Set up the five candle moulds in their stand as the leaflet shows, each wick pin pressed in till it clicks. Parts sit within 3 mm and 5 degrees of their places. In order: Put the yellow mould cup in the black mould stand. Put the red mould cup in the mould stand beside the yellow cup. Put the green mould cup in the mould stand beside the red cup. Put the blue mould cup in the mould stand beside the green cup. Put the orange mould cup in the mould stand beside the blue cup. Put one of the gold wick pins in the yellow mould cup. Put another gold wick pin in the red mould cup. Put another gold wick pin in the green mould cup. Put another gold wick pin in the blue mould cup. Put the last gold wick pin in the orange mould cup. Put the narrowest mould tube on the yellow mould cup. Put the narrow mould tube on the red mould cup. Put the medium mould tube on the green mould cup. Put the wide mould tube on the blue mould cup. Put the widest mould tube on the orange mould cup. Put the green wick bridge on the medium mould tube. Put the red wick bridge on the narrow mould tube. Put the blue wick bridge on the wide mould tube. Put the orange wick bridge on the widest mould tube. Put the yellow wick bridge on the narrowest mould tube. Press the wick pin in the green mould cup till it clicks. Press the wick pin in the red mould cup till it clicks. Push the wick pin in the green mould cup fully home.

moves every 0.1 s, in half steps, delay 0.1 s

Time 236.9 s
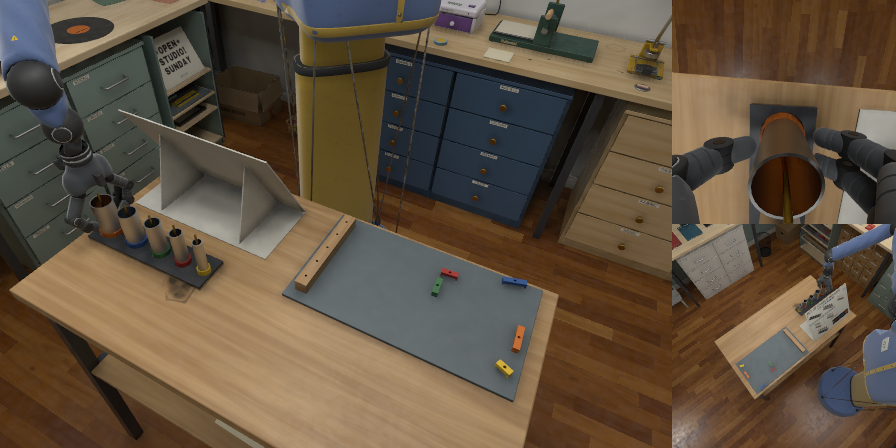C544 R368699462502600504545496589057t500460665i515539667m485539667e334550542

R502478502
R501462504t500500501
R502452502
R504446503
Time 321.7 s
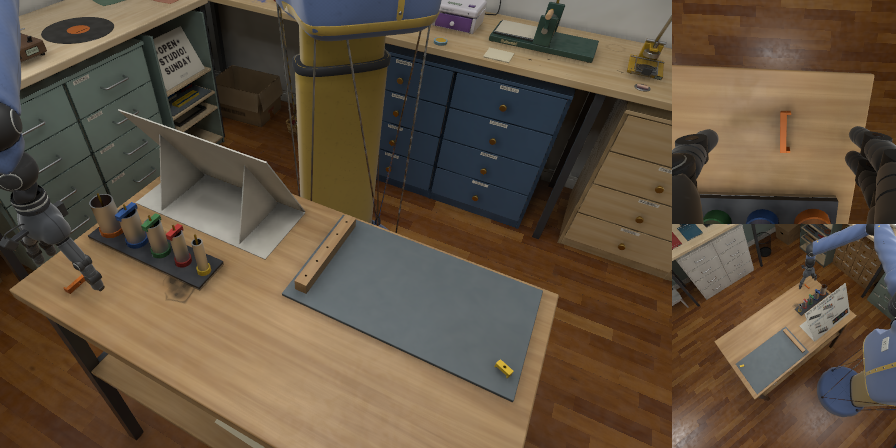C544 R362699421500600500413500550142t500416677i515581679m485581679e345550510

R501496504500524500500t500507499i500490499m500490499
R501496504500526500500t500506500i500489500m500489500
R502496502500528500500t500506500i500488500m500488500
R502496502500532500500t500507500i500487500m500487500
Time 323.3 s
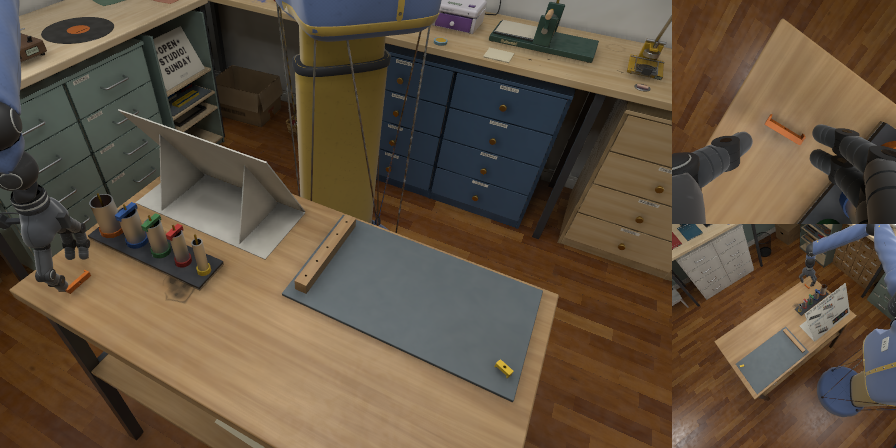C544 R362698421501600500499500600066t500453676i515541678m485542678e344550510

R502496502500536500500t500499500i500504500m500504500
R502498502500536500500
R502496502500536500500
R504494503500536500500
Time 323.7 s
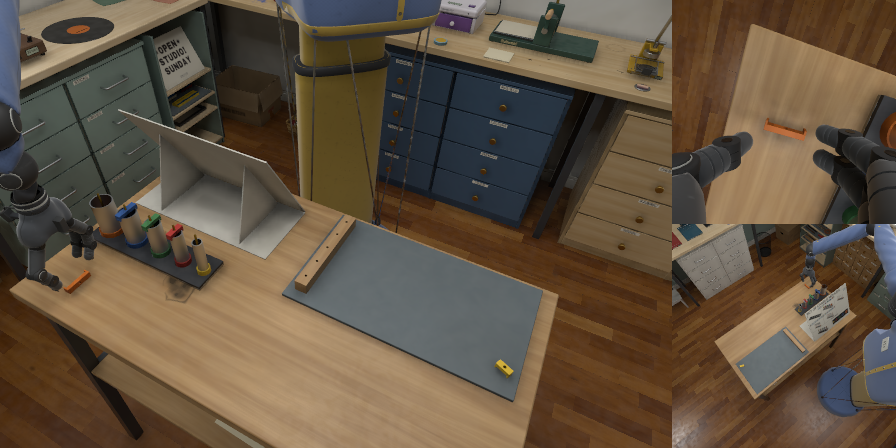C544 R362698421501600500526500597070t500453677i515545678m485545678e344550511

R504496503500536500500
R502496502500536500500
R502496502500536500500
R502496502500534500500
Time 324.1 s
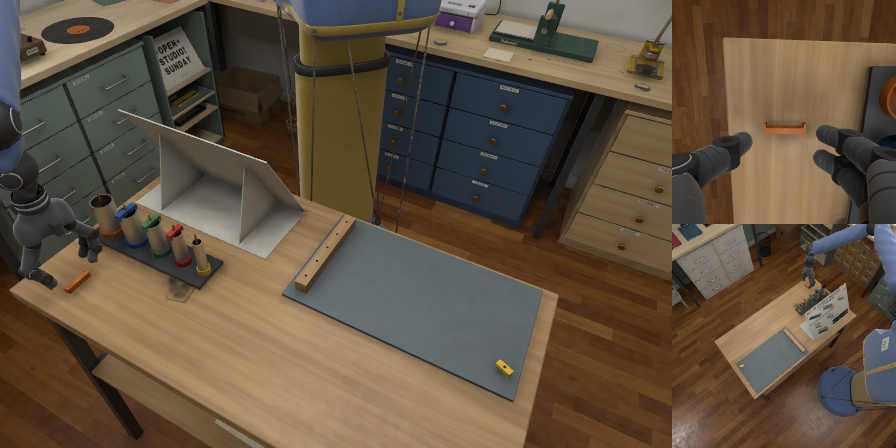C544 R362698421501600500552500585070t500453676i515545678m485545678e344551511

R502496502500534500500
R501496504500536500500
R501496504500536500500e504496488
R502496502500536500500
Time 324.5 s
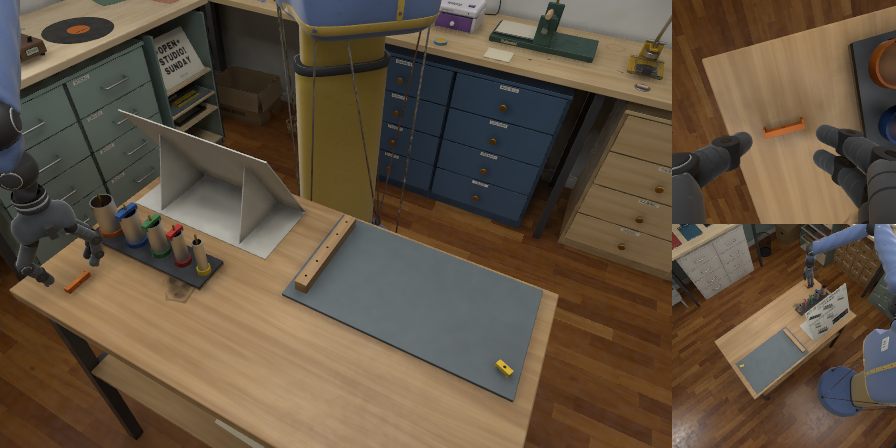C544 R362698421501600500574499568070t500453676i515545678m485545678e344551511

R502494500500536500500
R501496504500536500500
R502496502500532500500
R502496502500520500500
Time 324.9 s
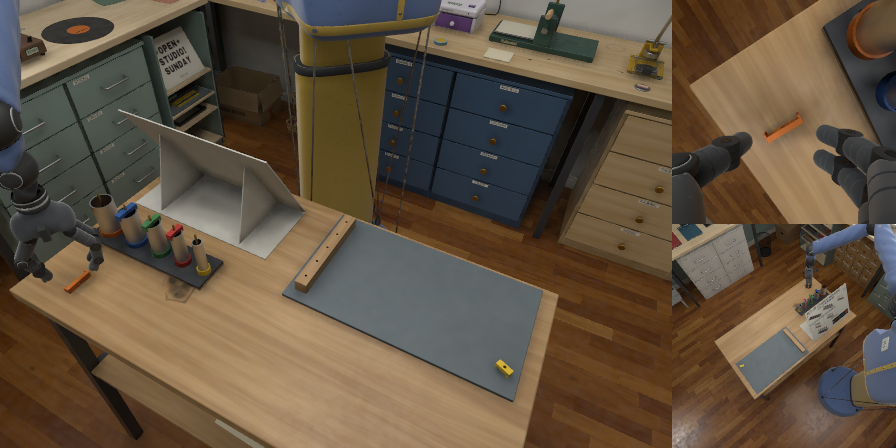C544 R362698421501600500589500545070t500453676i515545678m485545678e344550511

R502496502
hold
hold
R502496502500514500500
R502496502500530500500
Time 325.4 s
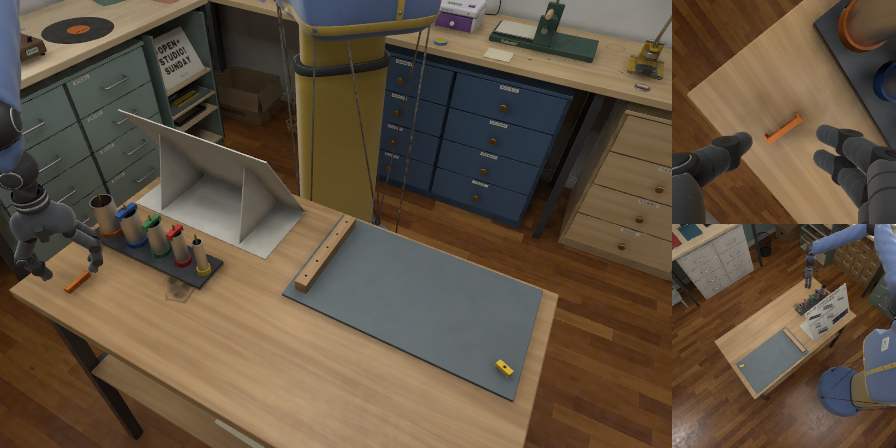C544 R362698421501600500592499539070t500453676i515545678m485545678e344550511

R502496502500536500500
R501496504500536500500
R501496504500536500500
R502496502500536500500
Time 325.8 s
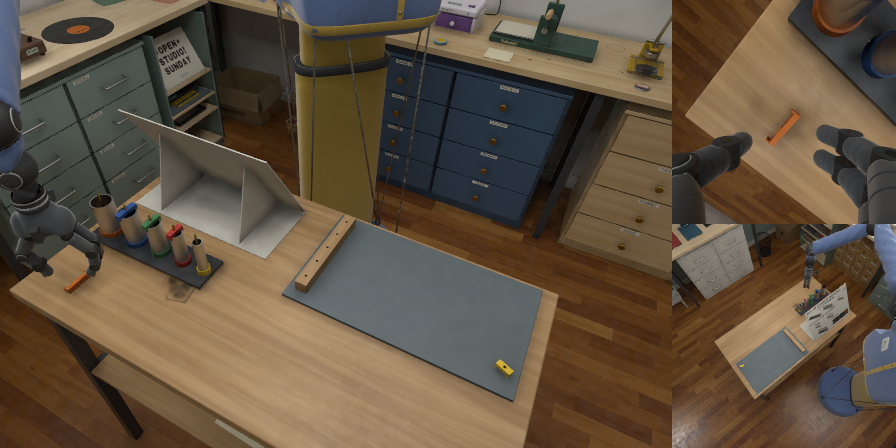C544 R362698421501600500599499515070t500453676i515545678m485545678e344551511

R502496502500536500500
R502496502500536500500
R502496502500536500500
R502496502500536500500
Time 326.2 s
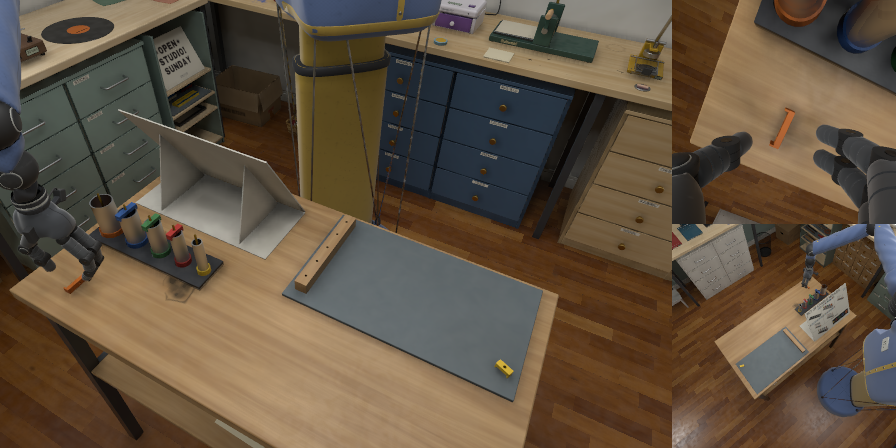C544 R362698421500600500599500486070t500453676i515545678m485545678e344551511

R501496504500536500500
R501494504500536500500
R502494502500534500500
R502496502500534500500
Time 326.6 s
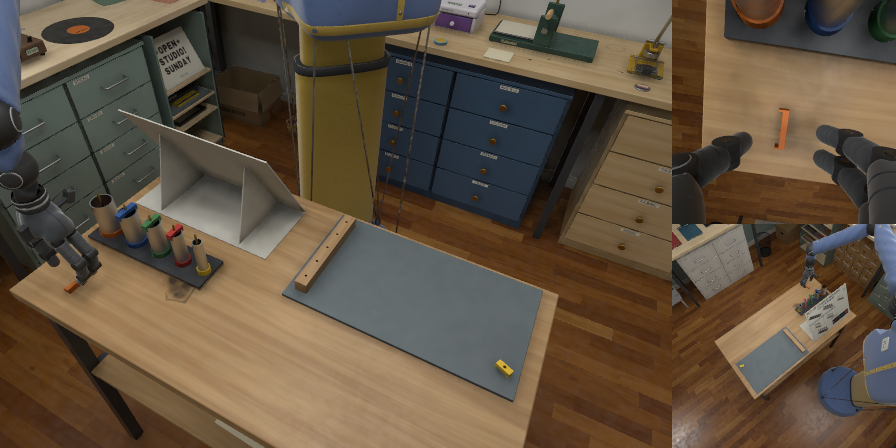C544 R362698421500600500591500459070t500453676i515545678m485545678e344551511

R502496502500536500500
R502496502500536500500
R501496504500536500500
R502496502500536500500
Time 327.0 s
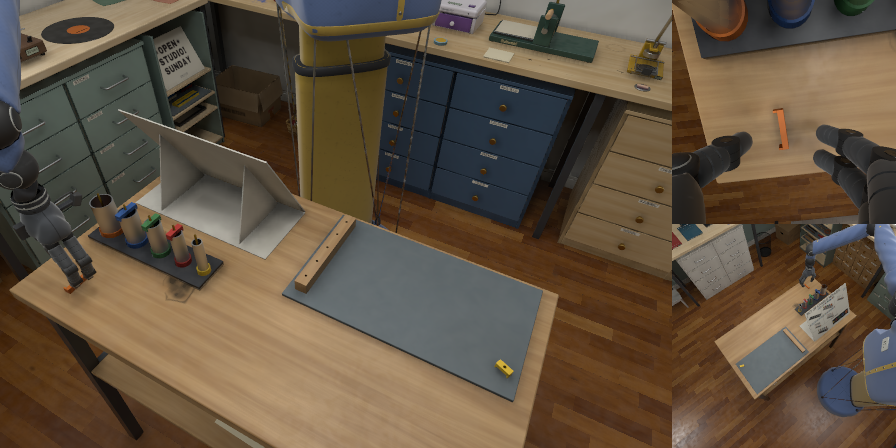C544 R362698421500600500576500436070t500453676i515545678m485545678e344551511

R502496502500536500500
R504496503500534500500
R503496505500534500500e504498488
R502496502500536500500
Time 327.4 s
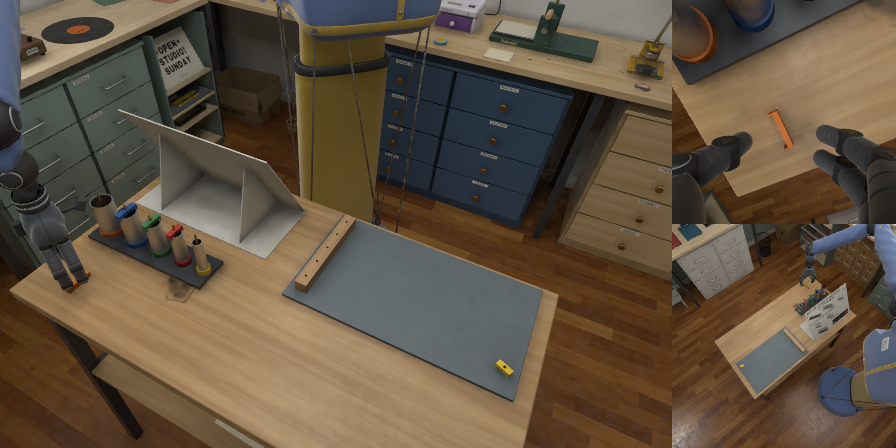C544 R363697421500600500556500417070t500453676i515545678m485545678e344551511

R502494500500536500500
R501496504500536500500
R502496502500536500500
R502496502500536500500
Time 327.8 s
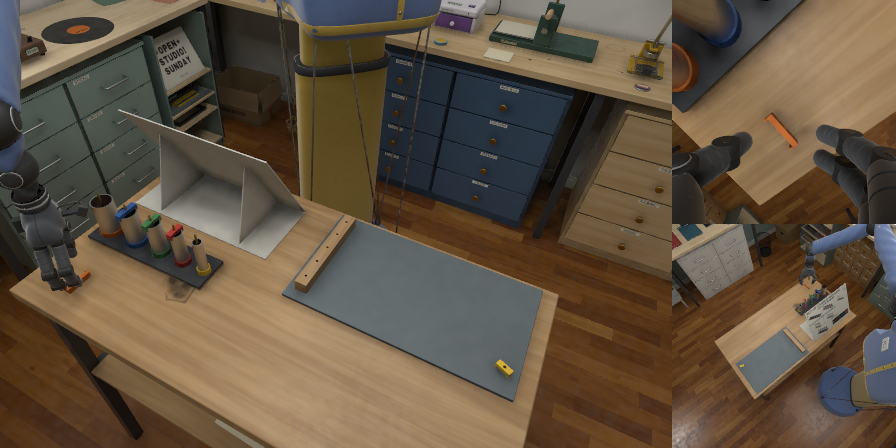C544 R363697421500600500530500405070t500453676i515545678m485545678e344551511

R502496502500536500500
R501496504500536500500
R501496504500534500500
R502494502498532500500
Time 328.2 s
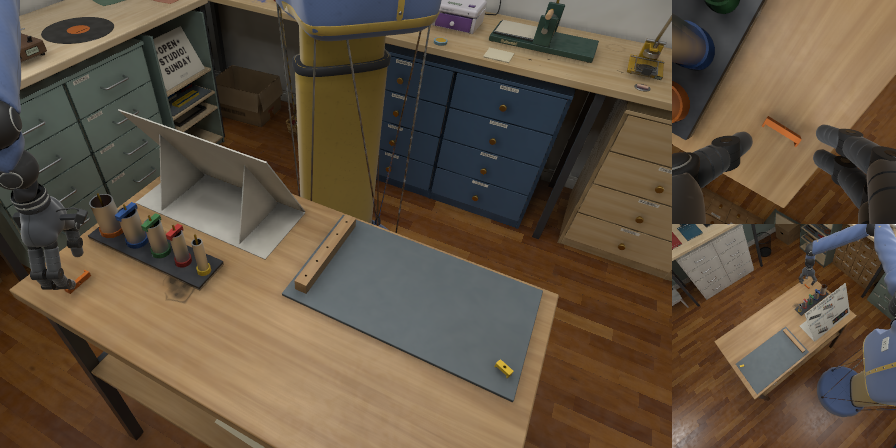C544 R363697421500600500502500400070t500453676i515545678m485545678e344551511

R504494503498528500500
R504498503500526500500
R504504503500520500500
R506508503500514500500
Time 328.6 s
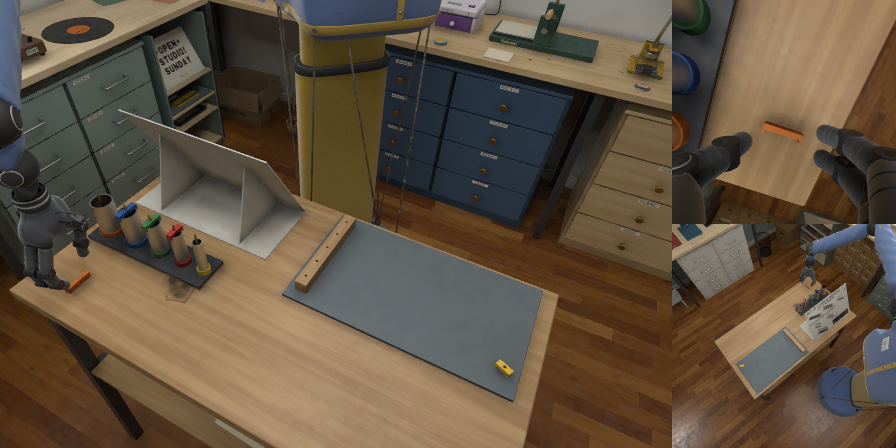C544 R363697421500600500479500402070t500453676i515545678m485545678e344551511

hold
hold
R502496502
hold
R502498502
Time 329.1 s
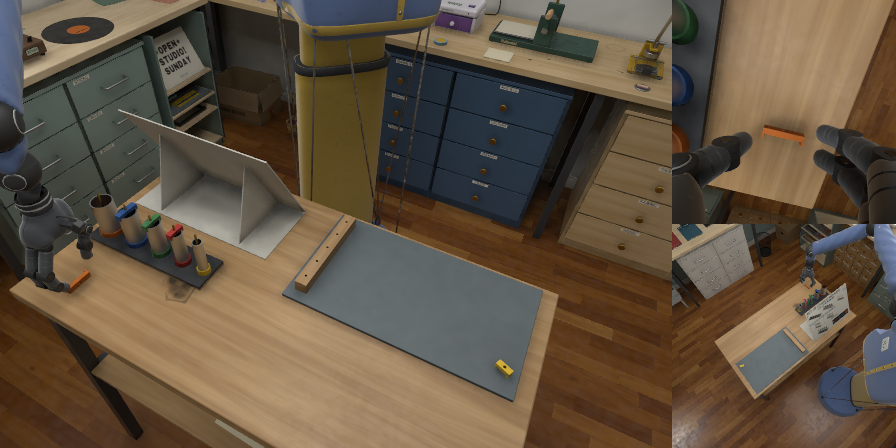C544 R363699421500600500473500404070t500453676i515545678m485545678e344552511

R506512503
R510526503
R508530501
R504526503
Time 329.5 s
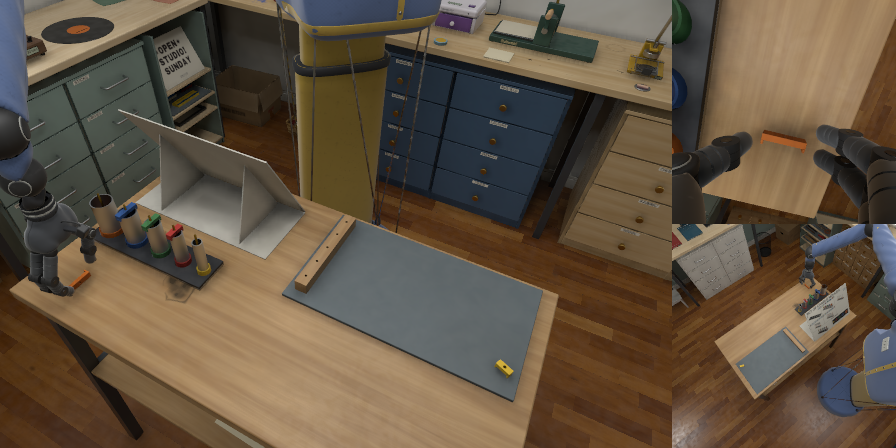C544 R365703421500600500473500404070t500453676i515545678m485545678e345553509

R500520502
R499514504
hold
hold
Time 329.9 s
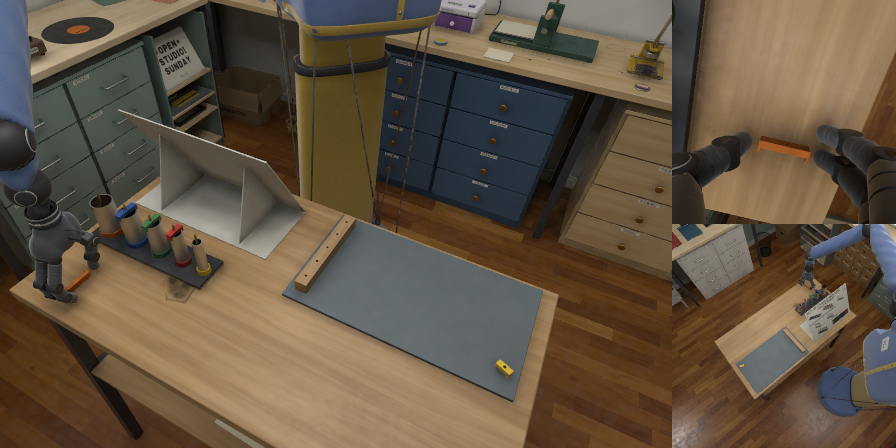C544 R364708421500600500473500404070t500453676i515545678m485545678e347554507

hold
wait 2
R502496500
Re506498487
hold
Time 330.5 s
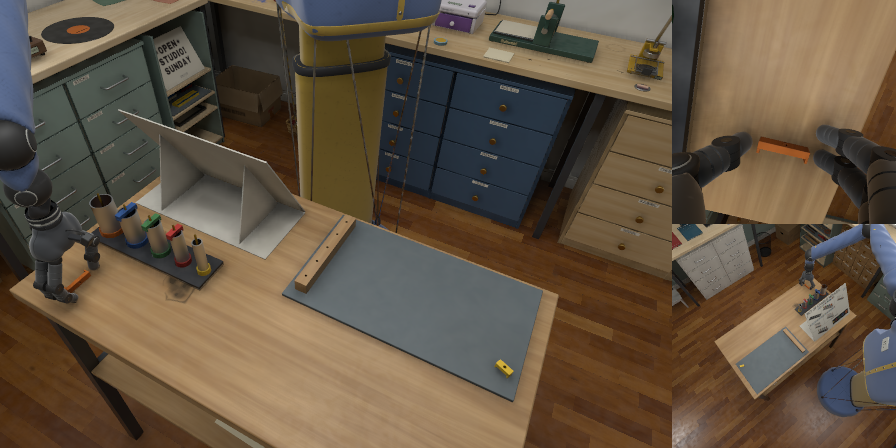C544 R364708421500600500473500404070t500453676i515545678m485545678e347555507

hold
hold
R501498504t500504500i500496500m500496500
R503500505t500505500i500495500m500495500
